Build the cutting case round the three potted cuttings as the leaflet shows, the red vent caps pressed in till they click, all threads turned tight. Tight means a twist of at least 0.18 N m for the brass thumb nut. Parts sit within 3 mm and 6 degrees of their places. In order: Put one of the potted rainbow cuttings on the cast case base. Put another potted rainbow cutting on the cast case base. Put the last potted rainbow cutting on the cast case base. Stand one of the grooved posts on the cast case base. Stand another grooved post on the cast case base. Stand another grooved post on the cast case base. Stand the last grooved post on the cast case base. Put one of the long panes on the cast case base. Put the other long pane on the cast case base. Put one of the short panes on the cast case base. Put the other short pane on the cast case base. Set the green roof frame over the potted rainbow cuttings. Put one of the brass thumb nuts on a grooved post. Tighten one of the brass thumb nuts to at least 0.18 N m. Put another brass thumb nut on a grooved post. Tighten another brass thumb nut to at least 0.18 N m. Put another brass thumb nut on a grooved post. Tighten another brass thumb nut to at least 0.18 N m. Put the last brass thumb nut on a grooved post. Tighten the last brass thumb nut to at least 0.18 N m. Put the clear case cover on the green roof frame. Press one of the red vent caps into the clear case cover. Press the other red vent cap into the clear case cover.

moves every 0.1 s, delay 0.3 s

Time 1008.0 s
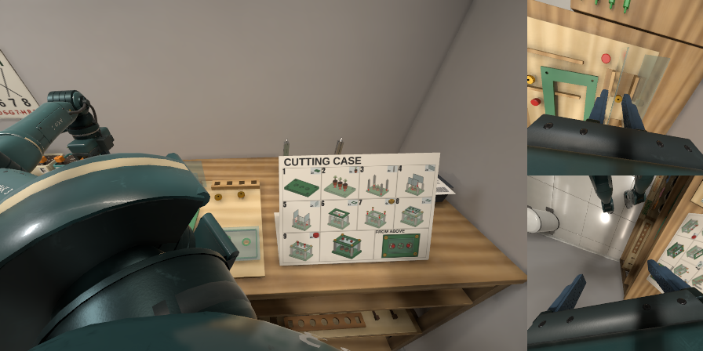C539 R578544250500600500440500580110e603502180 L376600378501600501494499600026e396552306 E553538

hold
L501508499
L502516498
L501521499501501500500
L500522500
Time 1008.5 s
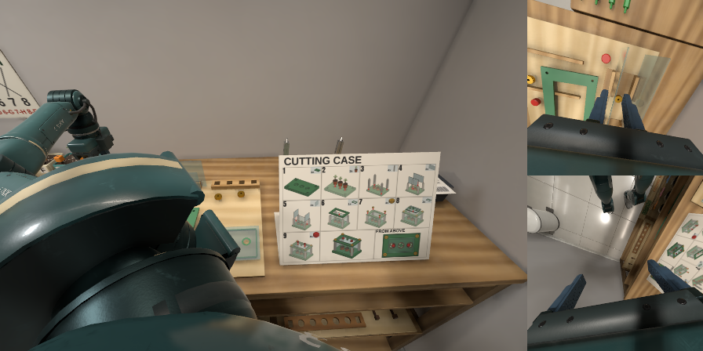C539 R577544250500600500440500580110e603501180 L376600378501600501494500600026e396553306 E553538

L500519500e501508500
L500514500e502509499
L500507500
hold
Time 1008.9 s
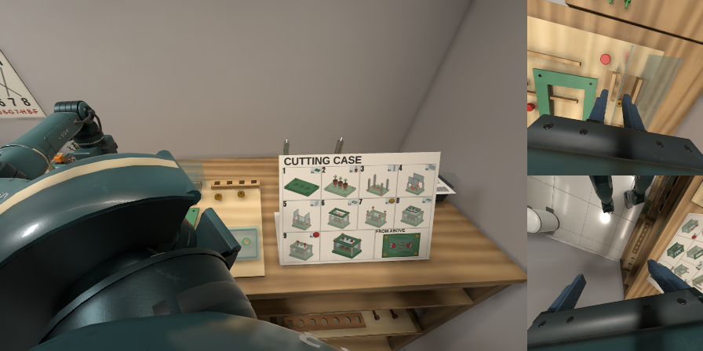C539 R577544250500600500440500580110e603501180 L376608378501600501495499600026e396556305 E553538

hold
L500500500500500500474
hold
hold
hold
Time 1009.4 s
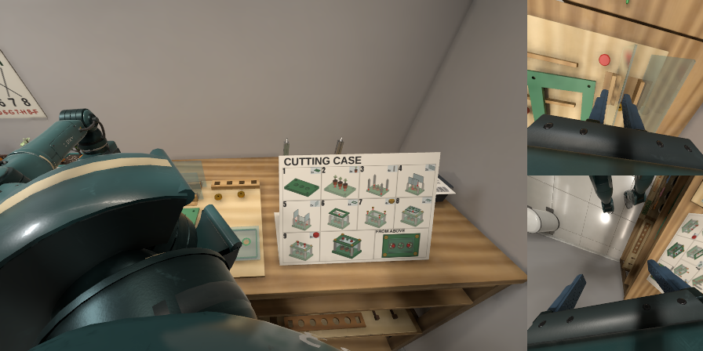C539 R577544250500600500440500580110e603501180 L376611378501600501495499600026e397558305 E553538

hold
hold
hold
hold
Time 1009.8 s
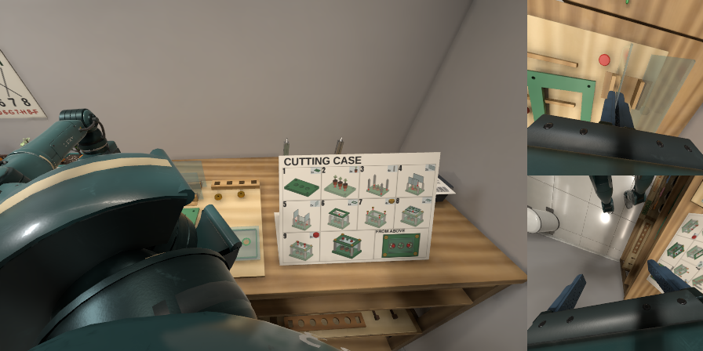C539 R577544250500600500440500580110e603501180 L376611378501600501495499600003e397558305 E553538

hold
hold
L501500499
L501500499499500500500
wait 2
L500492498
L500483498
